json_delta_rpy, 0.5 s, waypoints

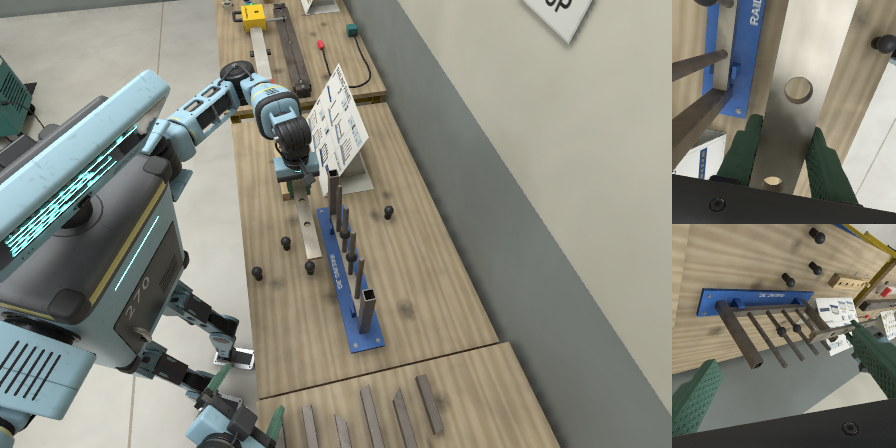R 410 -191 381, -3 76 -65, -85 33 42, 110. L 345 352 275, 0 0 -100, -91 -42 0, 36. Base. Camera 578 -290 1088, -11 56 -82, 98 20 0

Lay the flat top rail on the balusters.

{"right": {"position": {"x": -0.3, "y": -0.9, "z": -0.3}, "rotation": {"roll": 0.1, "pitch": 0.0, "yaw": 0.0}}, "left": {"position": {"x": 97.0, "y": -59.6, "z": 45.3}, "rotation": {"roll": -0.3, "pitch": -0.3, "yaw": -0.3}, "grip": 0.00}, "base": {"forward": 0.1, "left": 0.2, "turn_left": 0.0}}
